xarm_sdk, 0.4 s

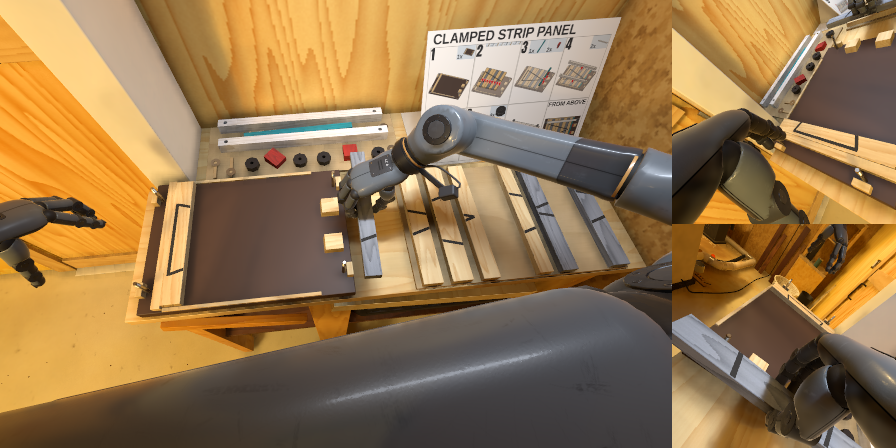R 413 -137 111, -1 5 -100, 10 99 5, 27, tips 17 25 123, 26 69 124, 6 69 124, -14 68 121. L 400 378 189, 1 0 -100, -78 62 -1, 96, tips 17 13 122, 29 -106 123, 6 -107 125, -18 -107 121. Base. Head -12 63. Camera 112 -13 675, 44 -9 -89, -21 -98 0
right.set_servo_cartesian([413.3, -136.9, 110.9, 177.4, -0.6, 174.2])
right.set_gripper_position(241)
right.move_thumb(17.2, 25.0, 123.4)
right.move_index(25.5, 68.8, 124.3)
right.move_middle(5.6, 68.7, 124.4)
right.move_ring(-14.5, 68.3, 121.3)
left.set_servo_cartesian([400.3, 378.0, 188.6, -179.6, 0.4, -128.3])
left.set_gripper_position(850)
left.move_thumb(16.9, 12.6, 122.0)
left.move_index(29.1, -106.0, 123.5)
left.move_middle(5.6, -106.9, 124.6)
left.move_ring(-18.0, -107.0, 121.0)
base.move(0.0, 0.0, 0.0)
head.move(-12.0, 63.2)

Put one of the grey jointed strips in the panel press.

right.set_servo_cartesian([428.1, -13.2, 110.0, 177.1, -0.4, 174.1])
right.set_gripper_position(108)
right.move_thumb(18.1, 40.1, 119.7)
right.move_index(24.5, 61.4, 122.5)
right.move_middle(5.6, 64.6, 123.1)
right.move_ring(-14.1, 66.0, 120.7)
left.set_servo_cartesian([400.2, 378.1, 188.6, -179.5, 0.4, -128.3])
head.move(-12.1, 63.0)
